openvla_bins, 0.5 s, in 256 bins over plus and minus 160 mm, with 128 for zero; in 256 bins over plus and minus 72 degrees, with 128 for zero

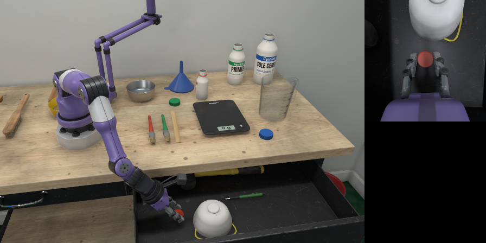R -13 276 900, 55 62 56, 20 55 -81, 32. Camera 1513, 0 -83 -55

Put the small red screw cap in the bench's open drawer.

128 135 133 128 128 128 76
